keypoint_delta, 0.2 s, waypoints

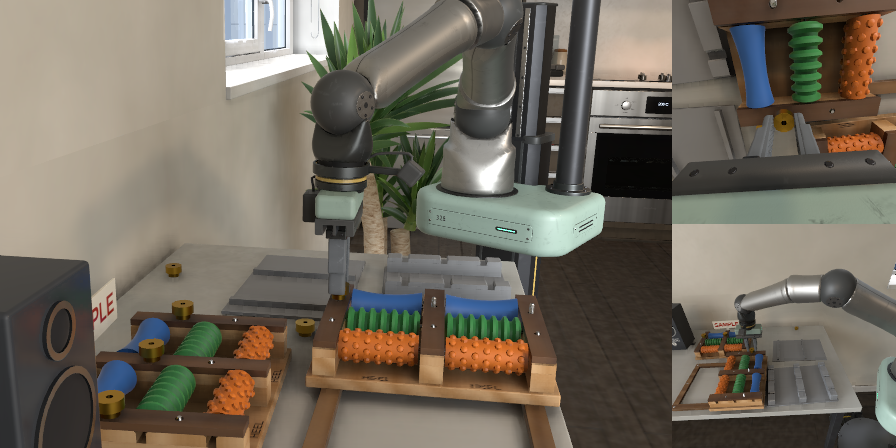R 9 313 901, -1 100 0, -13 0 -99, 24. Base. Camera 409, 0 26 97, 100 -2 0

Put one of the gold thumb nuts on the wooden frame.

R501502499506500473496500527 B500500500
